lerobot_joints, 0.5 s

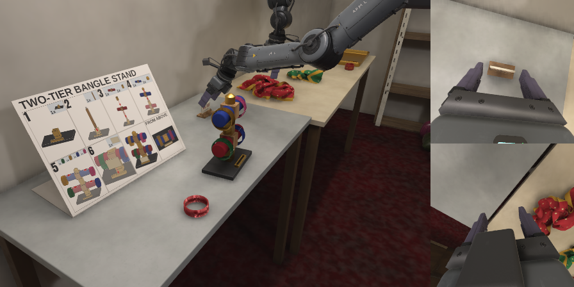R joints 92 40 -125 116 -55 -19 131, 402 -200 157, 13 2 -99, 49 -87 5, 70. L joints 36 -4 -49 51 -10 -49 -138, 631 -60 69, 52 -17 -84, -30 -95 0, 80. Torso joints 577. Base. Camera 358 1152 532, 17 -87 -47, -98 -20 1
{"right_j1.pos": 91.9, "right_j2.pos": 39.7, "right_j3.pos": -124.8, "right_j4.pos": 115.9, "right_j5.pos": -55.3, "right_j6.pos": -19.2, "right_j7.pos": 131.4, "right_grip.pos": 75, "left_j1.pos": 36.1, "left_j2.pos": -4.4, "left_j3.pos": -48.8, "left_j4.pos": 50.7, "left_j5.pos": -10.0, "left_j6.pos": -49.1, "left_j7.pos": -138.0, "left_grip.pos": 85, "t1.pos": 576.6, "forward.pos": 0.0, "left.pos": 0.0, "turn_left.pos": 0.0}

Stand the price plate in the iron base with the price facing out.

{"right_j1.pos": 91.9, "right_j2.pos": 39.7, "right_j3.pos": -124.8, "right_j4.pos": 115.9, "right_j5.pos": -55.3, "right_j6.pos": -19.2, "right_j7.pos": 131.3, "right_grip.pos": 75, "left_j1.pos": 37.8, "left_j2.pos": -6.5, "left_j3.pos": -50.4, "left_j4.pos": 41.6, "left_j5.pos": -9.8, "left_j6.pos": -41.7, "left_j7.pos": -139.3, "left_grip.pos": 77, "t1.pos": 576.6, "forward.pos": 0.0, "left.pos": 0.1, "turn_left.pos": 0.0}
